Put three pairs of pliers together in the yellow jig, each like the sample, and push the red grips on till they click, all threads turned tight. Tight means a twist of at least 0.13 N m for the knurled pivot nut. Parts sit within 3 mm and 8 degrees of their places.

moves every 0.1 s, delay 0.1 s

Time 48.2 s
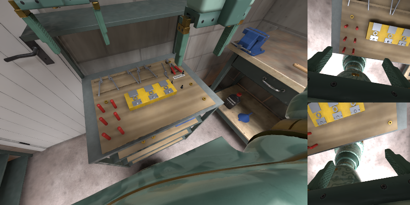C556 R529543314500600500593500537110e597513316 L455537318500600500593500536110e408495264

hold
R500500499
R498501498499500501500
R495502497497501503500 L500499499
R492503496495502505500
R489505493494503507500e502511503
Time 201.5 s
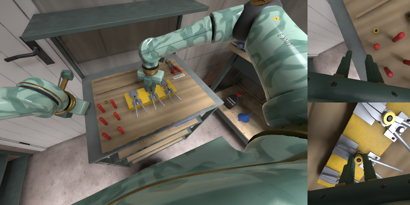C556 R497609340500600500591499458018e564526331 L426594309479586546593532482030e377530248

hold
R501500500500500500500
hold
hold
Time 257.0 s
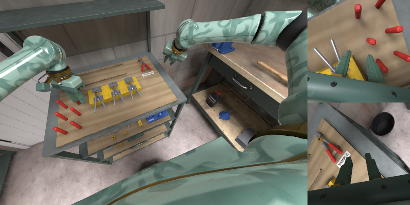C556 R520595383479587545593532482029e593530323 L413600318498598479403503525034e388551263

R488499501 L488500501 B495490500
R490499500 L490499500 B495491500
R490499500 L490499500 B495491499
R491499500 L491500500 B496492500
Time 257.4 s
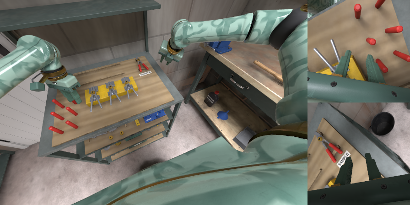C556 R515595383479587545593532482029e589529325 L408600319498598479403503525034e387552261

R493499501 L493499500 B497493500
R493500501 L493500501 B497494500
R494500500 L494500500 B497495500
R496499500 L496499500 B497496500
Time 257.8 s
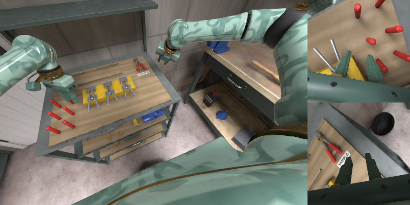C556 R512595384479587545593532482029e586529326 L405600319498598479403503525034e387552261

R496499500 L496499500 B498497500
R497499499 B499497500
L498500500
R500499500
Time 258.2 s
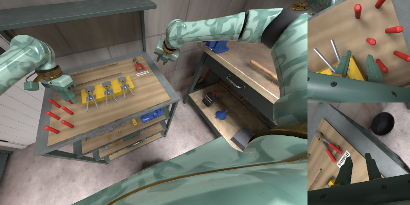C556 R510595384479587545593532482029e585529326 L404600319498598479403503525034e387552261

hold
R499499499500500499500
hold
R500500500500500500500
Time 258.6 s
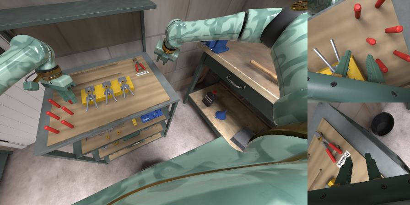C556 R510595384480587545593531482029e585529326 L404600319498598479403503525034e387552261

hold
R501499499
hold
hold
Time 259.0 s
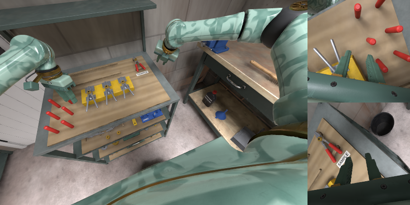C556 R510595384480587545593531482029e584529326 L404600319498598479403503525034e387552261

L499499497
L494496487496498501500
L487493474491496502500
L481494463488494503500
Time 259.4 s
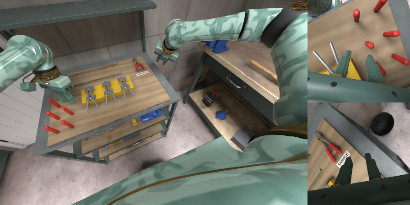C556 R510595384480587545593531482029e585529326 L402600316497597476403503523034e386551260

L478497457486493504500
L479500458486493504500e487480485
L482500464487494503500e490479488
L487500473490495502500e494483492
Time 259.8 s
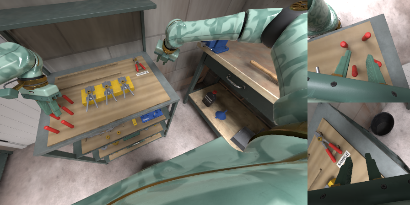C556 R510595384480587545593531482029e585529326 L394599299495591458401501513034e380544253

L491500481493497501500e496490494
L495500489
hold
hold
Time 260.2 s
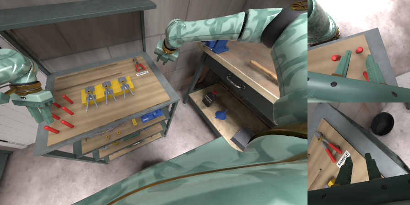C556 R510595384480587545593531482029e585529326 L390599292496587451400501510034e378539250

L500499500
L500500499500500501500
L499507496
L498514492
L498516491499499500500
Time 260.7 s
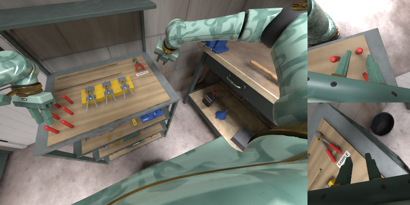C556 R510595384480587545593531482029e585529326 L390601291495587450400500510034e377540250

L499515491
L499513492
L500511492
L500506495
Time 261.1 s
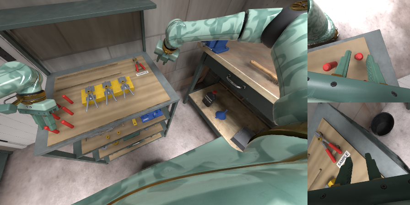C556 R510595384480587545593531482029e585529326 L389607288496586450400500509034e376544247

hold
hold
L500500500501500500466
hold
hold
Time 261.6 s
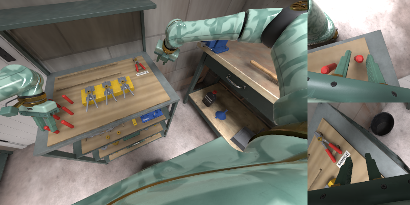C556 R510595384480587545593531482029e585529326 L389609287496587450400500509030e376545246

hold
hold
hold
L501486500
L502472500
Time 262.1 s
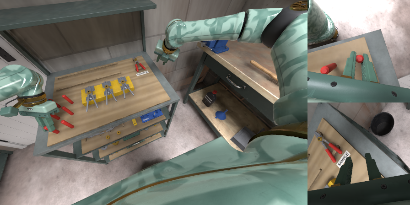C556 R510595384480587545593531482029e585529326 L389608287496587450400500509014e376546246

L510464503504498501500
L520464507509496502500
L529469511513494502500
L534476514516492502500
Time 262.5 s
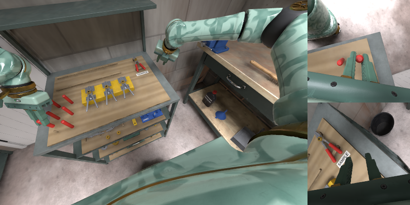C556 R510595384480587545593531482029e585529326 L395594290495591459400497505014e375537245

L536488515517491501500
L537498515518492501500
L537505515518492502500
L536508515518492502500
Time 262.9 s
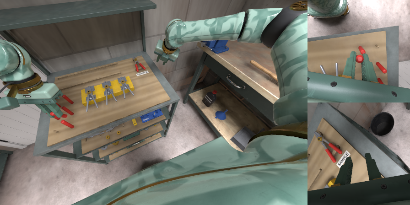C556 R510595384480587545593531482029e585529326 L410590296496598482400494492014e375535244

L536509515518492502500
L537509515518492502500
L537508515518492502500
L536508514518492502500
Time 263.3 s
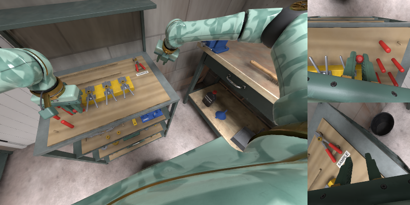C556 R510595384480587545593531482029e585529326 L425594302493600506403494478014e377539248

L536508514519492502500
L536508514519492502500
L536507515518492502500
L536507514518492502500
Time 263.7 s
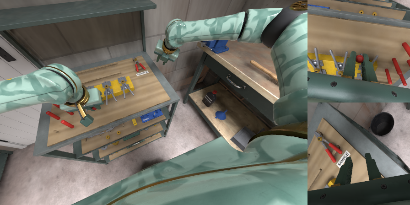C556 R510595384480587545593531482029e585529326 L440597309487594531406498466014e382542257

L535506514518492502500
L535506513518492502500
L535506513518492503500
L535506513518492503500
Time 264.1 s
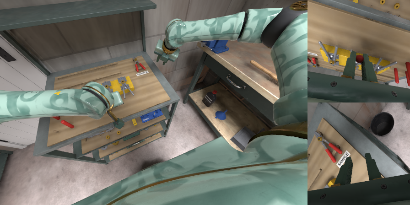C556 R510595384480587545593531482029e585529326 L455600315479583552411506455014e394545269

L534505514518492503500
L534505513518492502500
L534504512518492502500
L534505511518492502500
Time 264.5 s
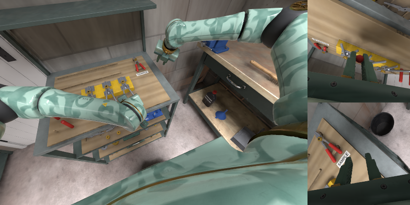C556 R510595384480587545593531482029e585529326 L469602321469566568417515447014e414548281

L531506510516493502500
L525508508513494502500
L514513504508497501500
L505516501
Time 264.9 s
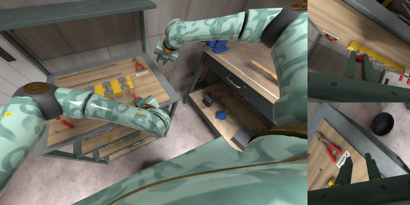C556 R510595384480587545593531482029e584529326 L481605325460549577421524443014e434553286

L500511500500500500500
hold
hold
L500500499
hold
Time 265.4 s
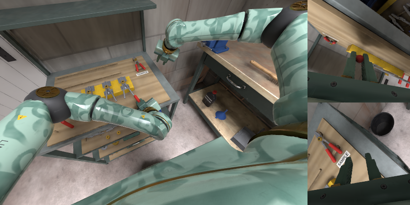C556 R510595384480587545593531482029e584529326 L482609325459549577422525443014e437556286

hold
L497501502
L494502505
L493502507
L493500508
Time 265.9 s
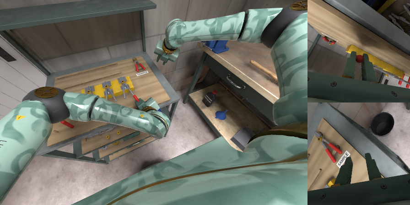C556 R510595384480587545593531482029e585529326 L480610327459549577422525443014e436556285

L491499512501501500500
L486500517500502500500
L483500520500502500500
L483500521500502500500
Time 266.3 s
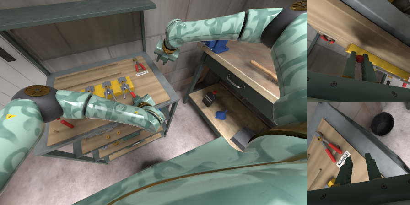C556 R510595384480587545593531482029e584529326 L475610333460548578421525444014e432555285

L486500518
L490501514500501500500
L492501511
L492502511
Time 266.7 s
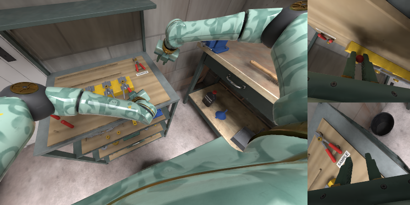C556 R510595384480587546593531482029e584529327 L471610339462549579420525446014e428552285

L492502511
L492502510
hold
hold
L494501506
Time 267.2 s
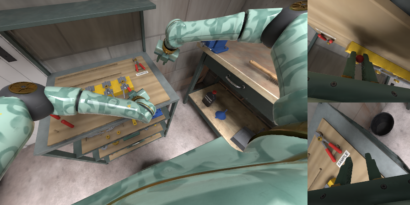C556 R510594384480587546593532482029e584529327 L470610340462549578420525446014e427552286

L496500502
L498499499
L499498497
L500498497
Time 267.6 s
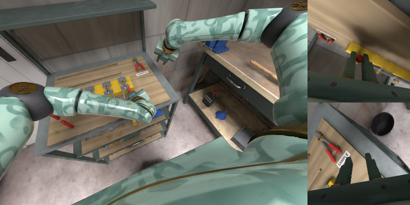C556 R510595384480587545593531482029e584529326 L470610339462549579420525446014e427552285

hold
hold
L500498498501499500510
hold
hold
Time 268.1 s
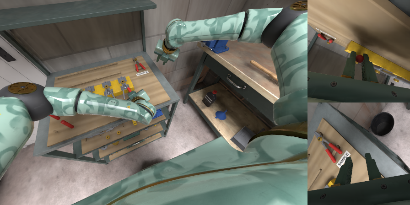C556 R510595384480587545593531482029e585529326 L470610339462549579420525446024e427552285

hold
L501499498
L506493489
L509485480499500500510e502495501
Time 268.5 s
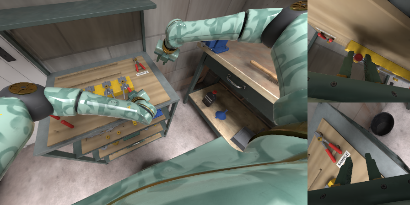C556 R510595384480587545593531482029e585529326 L470610338462548579420525445024e427552285

L505474480498500500500e496484502
L495466485496500498500e486477500
L477474488491500495500e465479492
L462487490486501493500
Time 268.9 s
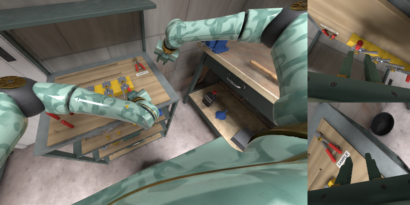C556 R510595384480587545593531482029e584529326 L472600331463551577420525445024e425547285

L454496490483501491500
L454498490483501491500
L455498489483501491500
L455498489483501491500
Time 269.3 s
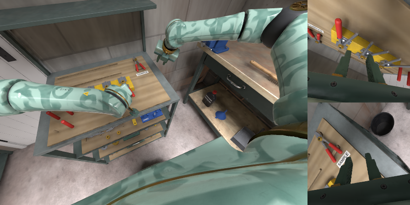C556 R510595384480587545593531482029e585529326 L455597327471571564422521441034e402541276

L454498489483501490500
L454498489483501490500
L455497489483501491500
L455496488483501491500
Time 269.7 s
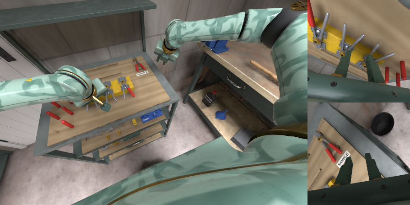C556 R510595384480587545593531482029e585529326 L435596322484588545423517438034e384538259

L455496488483502491500
L454497488483502491500
L455497488483501491500
L455496488483501491500
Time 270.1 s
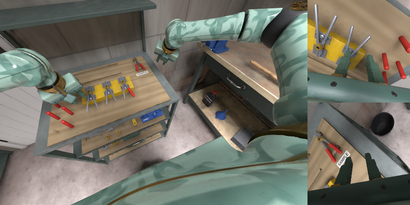C556 R510595384480587545593531482029e585529327 L416595317497598522424512436034e376537247

L455497488482501492500
L455499488482501492500
L456499488483501491500
L457500488483501491500
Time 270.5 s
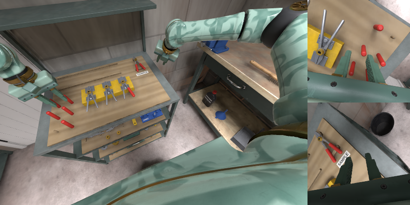C556 R510595384480587545593531482029e585529326 L397594312511599497424506435034e374536244

L462503489485502493500
L470508491488502495500
L483514495493501498500
L494516498
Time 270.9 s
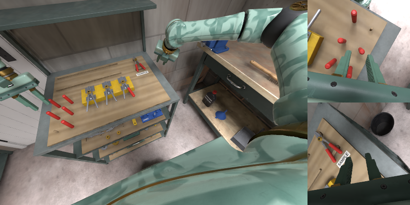C556 R510595384480587545593531482029e585529326 L381595308523594476423502437034e377538250

L500511499
hold
hold
hold
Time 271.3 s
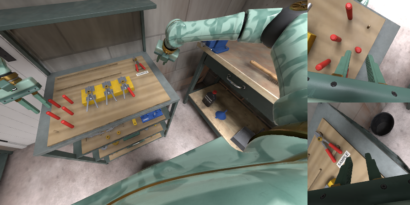C556 R510595384480587545593531482029e585529326 L380600307523594474423501437034e378540251

L503506498
L506513496500499500500
L506516494
L505515495
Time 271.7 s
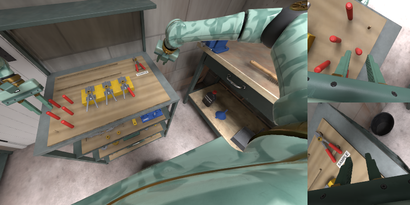C556 R510595384480587545593531482029e585529326 L381603307522594474423501436034e378542250

L504513496
L503511496
L502506497
hold
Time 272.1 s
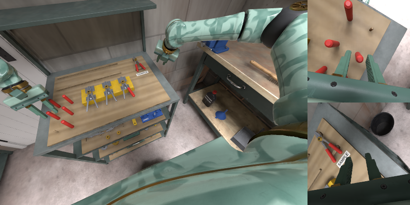C556 R510595384480587545593531482029e585529326 L382608305523594474423501436034e377544249

hold
L500499500501500500466
hold
L500500499500500500500
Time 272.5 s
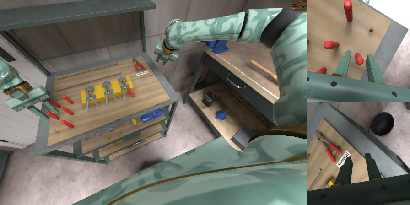C556 R510595384480587545593531482029e585529326 L383609305523594474423501436026e377545248

hold
hold
hold
L500486500
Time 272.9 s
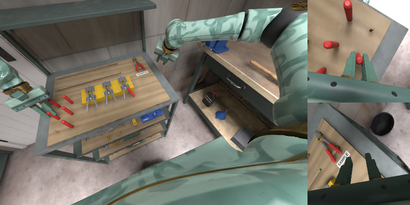C556 R510595384480587545593531482029e585529326 L383609305523594474423501436014e377545248

L501473500501500500500
L510466501505501503500e493479489
L520467502509502505500
L527472504513503506500
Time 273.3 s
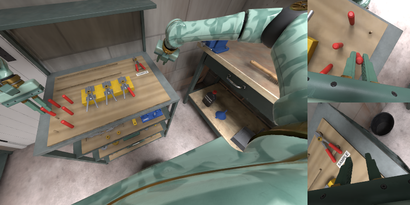C556 R510595384480587545593531482029e585529326 L385598305519596479423502437014e375539246

L531478506516504507500
L534488506517504508500
L535496505517504508500
L534504505517504508500
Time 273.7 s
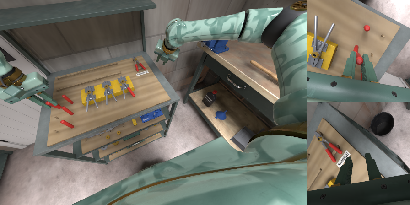C556 R510594384480587545593531482029e585529326 L398591308507600501419506442014e372535239

L534507506517504508500
L535508506517504508500
L535508505517504508500
L535508505517504509500
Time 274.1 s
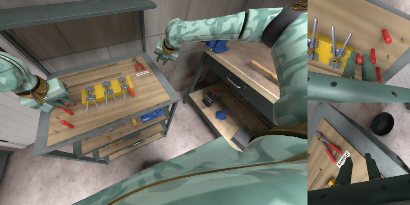C556 R510594384480587545593531482029e585529326 L413594310495597525415509448014e372538238

L535508505517504509500
L535508505517504509500
L534508505517504508500
L535507505517504508500
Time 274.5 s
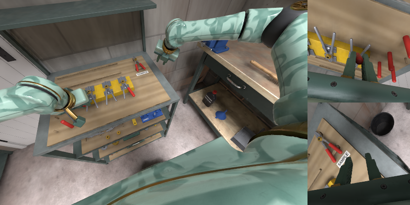C556 R510594384480587545593531482029e585529326 L427597313485586548411509455014e375543245

L535506505517504509500
L535506505518504509500
L535506504518504509500
L535506503517505509500
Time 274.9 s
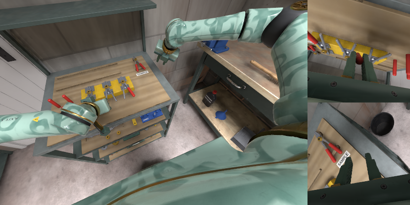C556 R510594384480587545593531482029e585529326 L442600315478569569408508463014e383551256

L536506504517504509500e534528524
L536506504517504509500
L535506503517504509500
L531508502515504507500
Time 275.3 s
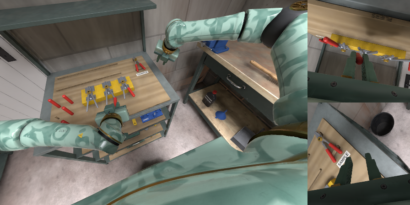C556 R510595384480587545593531482029e584529326 L457603317475547585405504470014e398563267

L526510502513503506500
L515514500
L506516499503501501500
L500511499
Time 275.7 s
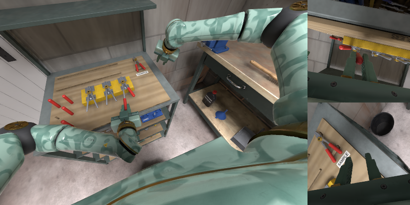C556 R510595384480587545593531482029e584529326 L466608318475532591404501473014e409574269

hold
L500500500
hold
hold
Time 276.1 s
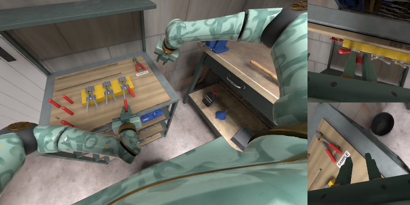C556 R510595384480587545593531482029e584529326 L466610318475532592404502474014e410574269

L498499503e500495504
L497498507500499500500e501492505
L497499509
L497499510
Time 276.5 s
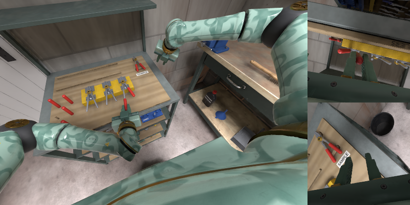C556 R510595384480587545593531482029e585529326 L465610320475532591404502473014e410573270

L495499515499500500500
L493498523499501500500
L491498526499501500500
L491498525498501500500
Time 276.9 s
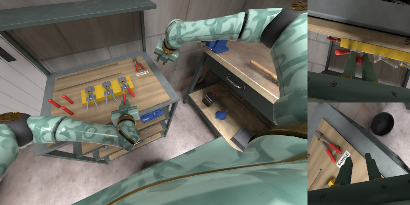C556 R510595384480587545593531482029e585529326 L463610328475532591404501473014e409567273

L493499520e500481508
L495500516
L496501513
L496501514
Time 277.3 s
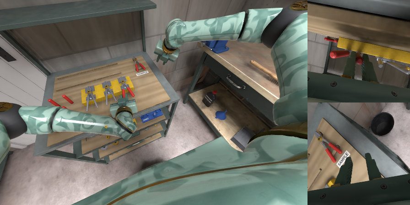C556 R510594384480587546593531482029e584529327 L460610335476534591403501474014e409560276

L495501513500500500500
L495501513
hold
hold
